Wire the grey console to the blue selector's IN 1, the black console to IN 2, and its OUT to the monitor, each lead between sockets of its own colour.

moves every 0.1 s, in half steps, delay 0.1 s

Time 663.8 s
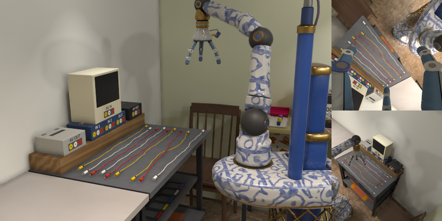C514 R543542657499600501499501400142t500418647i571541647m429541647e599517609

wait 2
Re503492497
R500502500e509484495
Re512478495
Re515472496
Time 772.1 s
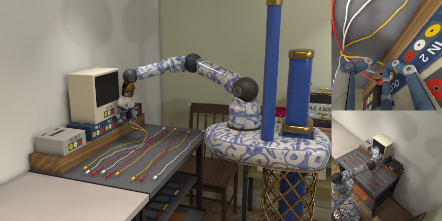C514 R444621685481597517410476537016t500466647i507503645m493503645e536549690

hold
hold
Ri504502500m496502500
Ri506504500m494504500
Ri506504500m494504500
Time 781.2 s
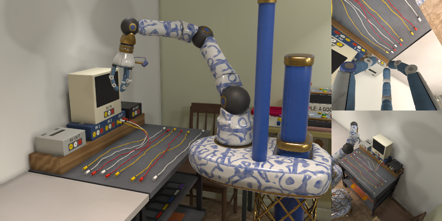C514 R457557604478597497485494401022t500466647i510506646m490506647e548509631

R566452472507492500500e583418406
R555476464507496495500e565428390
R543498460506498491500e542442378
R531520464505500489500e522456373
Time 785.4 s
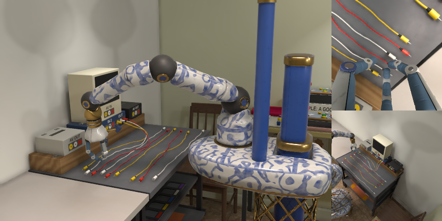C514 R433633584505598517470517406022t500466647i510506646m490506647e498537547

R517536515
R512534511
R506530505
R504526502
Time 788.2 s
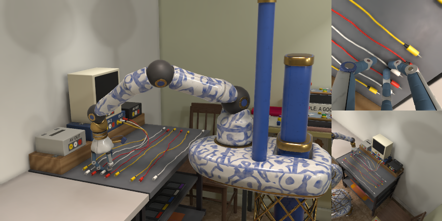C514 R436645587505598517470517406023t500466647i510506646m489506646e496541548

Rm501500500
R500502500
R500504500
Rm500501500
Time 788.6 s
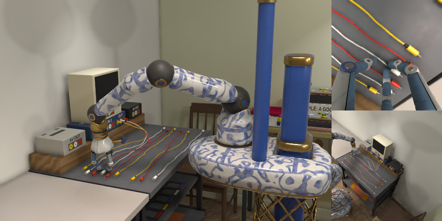C514 R436645587505598517470517406022t500466647i510506646m490505646e496541548

Ri500500501m500502500
Rm499502501
Ri499501502m499503501
R501502502
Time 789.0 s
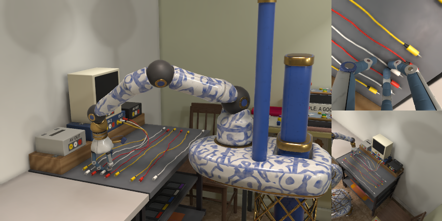C514 R436645587505598517470517406021t500466647i510505646m490506646e496541548

Ri500502502m498503502
Ri501502501m499502501
Ri503502501m499500501
Ri495496496m506496498
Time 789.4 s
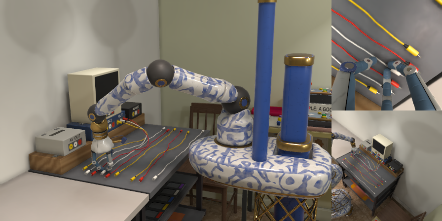C514 R436645587505598517470517406022t500466647i509506647m490507647e496541548

R500504500i489493493m512492492
hold
Ri491497495m509496495
Ri492500497m507500497
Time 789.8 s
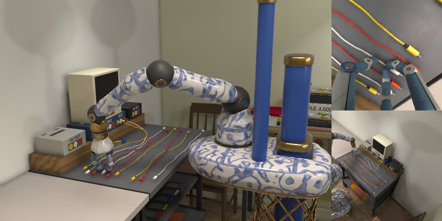C514 R436645587505598517470517406017t500466647i508501645m492501644e496541548

Ri493501497m507501498
hold
Ri493500497m507501497
hold
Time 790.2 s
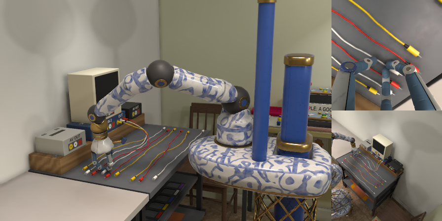C514 R436645587505598517470517406017t500466647i508502645m492502645e496541548

hold
R500478500
R501454502500502500500
R505436514497512499500e513470505
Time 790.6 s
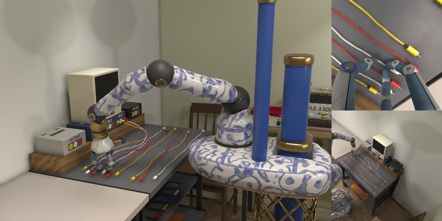C514 R436642587505598517469517406017t500466647i508502645m492503645e497538548

R508428526496524501500e512468511
R511430536496532501500e511466519
R513434544495536503500e508468526
R514438549495538503500e508472526
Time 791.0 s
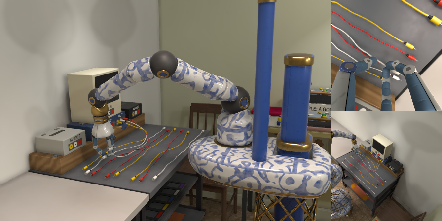C514 R438627593507599513452514414017t500466647i508502645m492503645e500530552

R515444546495538503500
R515448546495536503500
R515450546497536502500
R514454549497536502500
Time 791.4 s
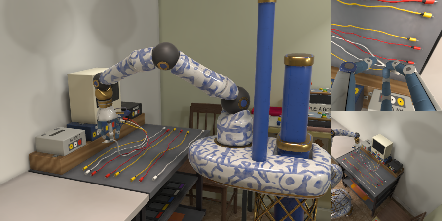C514 R441615604506600507429509430017t500466647i508502645m492503645e502525558

R515456550495536503500
R517462554496538505500e500490524
R516470555498536504500
R515478557498536504500
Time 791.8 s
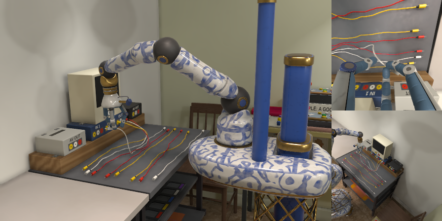C514 R445605615505600502412505453017t500466647i508502645m492503645e502522564

R518484561499536506500
R519492562499536506500
R519502562499536506500
R518512565499538506500e488512528
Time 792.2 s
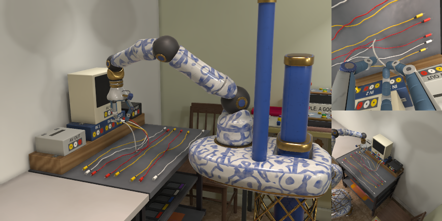C514 R448603628501600500402501480017t500466647i508502645m492503645e501521571

R520520564502536506500e485518527
R517526564502536506500e487518531
R517530566502536506500e486520536
R513534569502536506500e482524541
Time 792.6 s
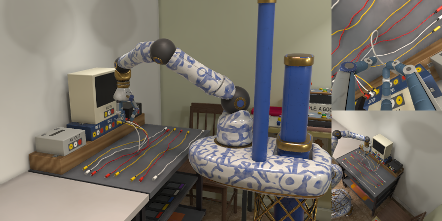C514 R452608643497600500400497508017t500466647i508502645m492503645e498526579

R507540570502534506500e480532545
R494542569501524504500e478542552
R479542565501514502500
R465538548
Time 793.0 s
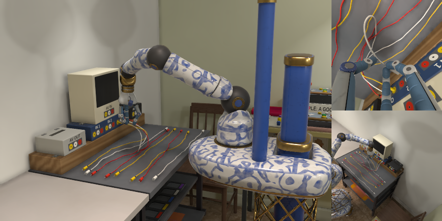C514 R452617658494600502405494530017t500466647i508502645m492503645e493535590

R457530530501500502500
R463522516
R472514509
R483506504
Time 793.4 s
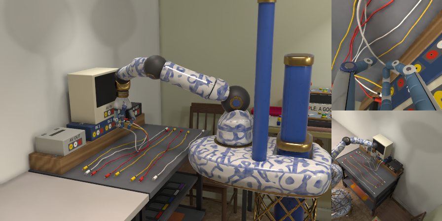C514 R444623665494600502405494531017t500466647i508502645m492503645e491543598

hold
R500500500
hold
hold
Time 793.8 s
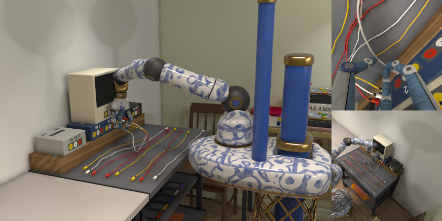C514 R443624665494600502405493531017t500466647i508502645m492503645e491543598

hold
R497500502500502500500
R492502503500504500500
R491504504
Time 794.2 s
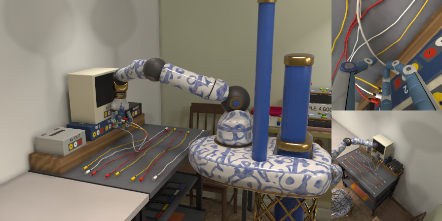C514 R442624665494600502406493532017t500466647i508502645m492503645e491544599

R489502505
R491500504
R492498503
hold
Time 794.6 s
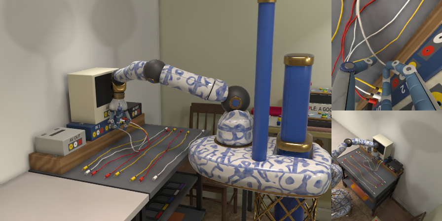C514 R440624666494600502406493533017t500466647i508502645m492503645e491546600

R500500500501500502500
R500500500
hold
hold
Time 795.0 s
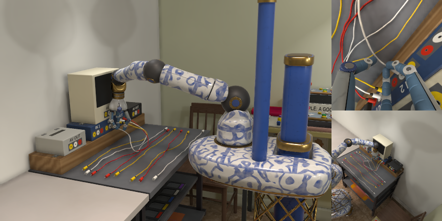C514 R440624666493600503406493532017t500466647i508502645m492503645e491546600

R498498501499502503500
R497496499502504506500
R497496499503506508500
R496496498
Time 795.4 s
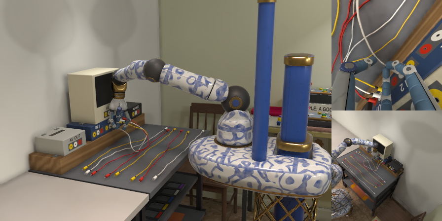C514 R439624666489599504407489535017t500466647i508502645m492503645e491544599

R497496499501502502500
R498498501
R498500501501500502500
hold
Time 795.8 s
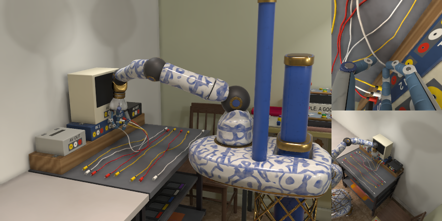C514 R439623666489599505407488536017t500466647i508501645m492502645e491544598

hold
hold
R497498499502502503500
R494496499503504508500
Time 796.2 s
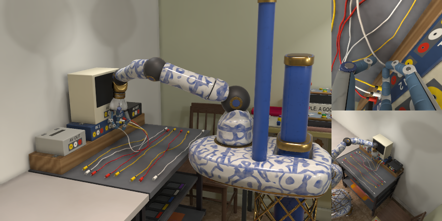C514 R439623666487599505408486536017t500466647i508501645m492502645e491543597

R491496501507504517500e502482479
R488500504511502526500e505474472
R486500505512500528500e510470476
R487502506511500526500e510472486
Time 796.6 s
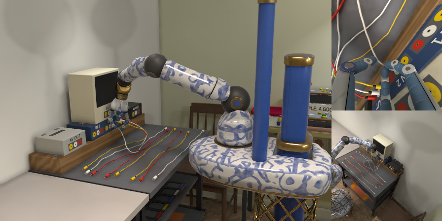C514 R436623667471595512412469536017t500465647i507499644m492499644e493538593

R489502505507500517500
R492500503
R497502499501500497500i493505499
R503500498497500492500
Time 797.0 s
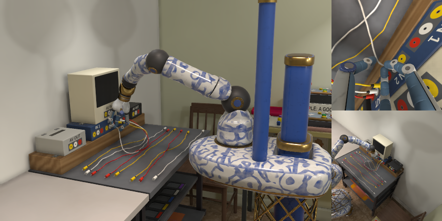C514 R436623667466593514414463536018t500465647i508498644m493498643e493535591

R505500497494500487500
R505500497492500481500i493502498m507503498
R504500499495500486500i493500497m507500497
R503500501
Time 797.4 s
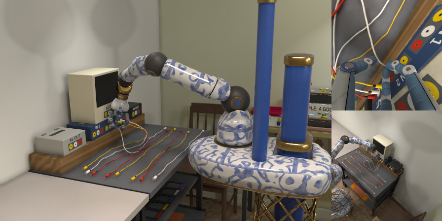C514 R437623666476596511411474537017t500466647i507502646m493503645e492538593

hold
hold
hold
Ri505503500m495503500
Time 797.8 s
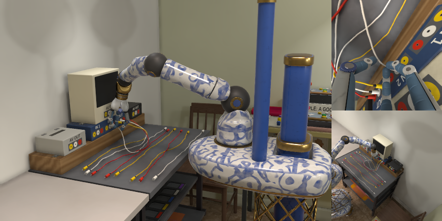C514 R437623666476596511411474537017t500466647i507502646m493503645e492538593

Ri506504500m494504500
Ri506504500m494503500
Ri504502500
Ri500500501m501500501
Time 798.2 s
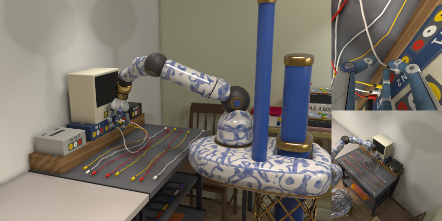C514 R437623666476596511411474537026t500466647i513506645m487506645e492538593

Ri498500501
Ri497500501m503500502
hold
hold
hold
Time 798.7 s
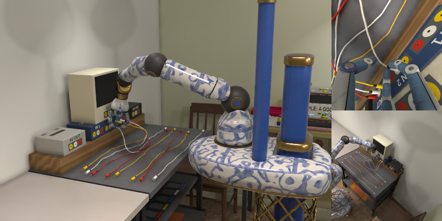C514 R437623666476596511411474537023t500466647i511506647m489506647e492538593

hold
R513480491
R524460481499496498500m501499499
R523458462498486497500
R513468445497474492500
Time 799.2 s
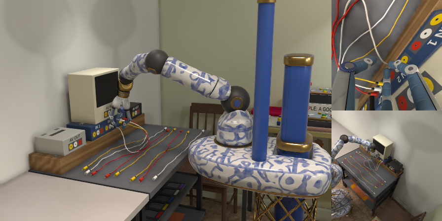C514 R441617663476597510410474535023t500466647i511506647m490506647e495532589

R503476437496468488500e507482468
R497482436495468486500m500500501e502492472
R494488439497468485500e502496474
R495492440499466484500e500498476
